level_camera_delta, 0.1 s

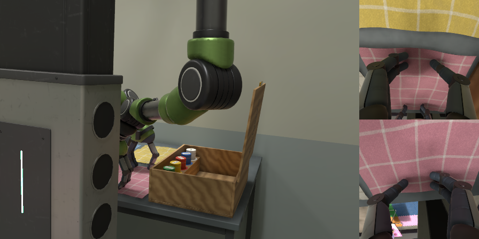R -188 381 960, 0 100 -1, 93 0 -37, 44, tips 0 -31 145, 12 29 146, -12 30 146. L -118 381 1139, 0 100 0, 93 0 -36, 44, tips 0 31 146, 12 -30 147, -12 -30 147. Base. Camera 1200, 1 18 98, 100 -5 0

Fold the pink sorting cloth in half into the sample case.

R499502500500500500499t500500500i500499500m500500500 L500502501500500500501t500500500i500499500m500499500 B500500500
